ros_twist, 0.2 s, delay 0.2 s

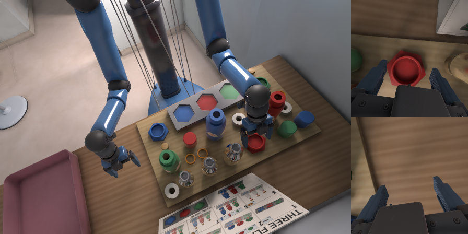R 556 -386 61, 26 0 -97, 0 -100 0, 94. L 689 150 69, 39 -4 -92, -11 -99 0, 89. Base. Camera 824 -145 829, -45 5 -89, 40 90 -15

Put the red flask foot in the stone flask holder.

right_twist: {linear: {x: 0.000, y: 0.000, z: 0.000}, angular: {x: 0.00, y: 0.00, z: 0.00}}
right_gripper: {position: 0.094}
left_twist: {linear: {x: -0.002, y: 0.010, z: -0.004}, angular: {x: 0.00, y: 0.00, z: 0.00}}
left_gripper: {position: 0.089}
cmd_vel: {linear: {x: 0.000, y: 0.000}, angular: {z: 0.00}}
